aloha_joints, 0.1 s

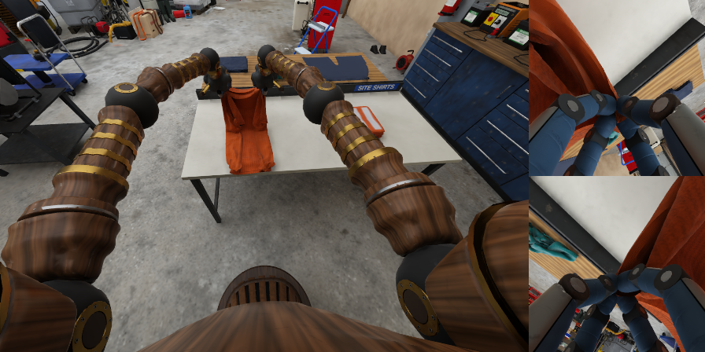R joints 1 87 -95 23 77 -50 -63, 1107 -85 267, 62 1 -79, -2 100 0, 0, tips 0 -8 179, 13 -1 175, -2 11 180, -12 2 179. L joints 11 90 -103 38 79 -49 -53, 1098 149 269, 62 1 -78, -2 100 0, 5, tips 0 12 179, 13 -1 179, 0 -13 180, -13 -2 180. Torso joints 396. Base. Head -5 55. Camera 114 -6 809, 57 -5 -82, -9 -100 0
[0.194, 1.575, -1.803, 0.656, 1.375, -0.850, -0.932, 0.02, 0.000, 0.012, 0.179, 0.013, -0.001, 0.179, 0.000, -0.013, 0.180, -0.013, -0.002, 0.180, 0.012, 1.521, -1.664, 0.395, 1.349, -0.872, -1.098, 0.00, 0.000, -0.008, 0.179, 0.013, -0.001, 0.175, -0.002, 0.011, 0.180, -0.012, 0.002, 0.179, 0.396, 0.000, 0.000, 0.000, -0.087, 0.958]

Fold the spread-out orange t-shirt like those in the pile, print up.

[0.201, 1.578, -1.806, 0.674, 1.369, -0.851, -0.920, 0.00, 0.000, -0.020, 0.156, -0.031, 0.000, 0.143, 0.000, 0.032, 0.142, 0.032, 0.000, 0.142, 0.011, 1.522, -1.664, 0.393, 1.349, -0.873, -1.099, 0.00, 0.000, 0.023, 0.156, -0.021, 0.000, 0.148, 0.000, -0.034, 0.142, 0.030, 0.000, 0.144, 0.396, 0.000, 0.000, 0.000, -0.089, 0.959]
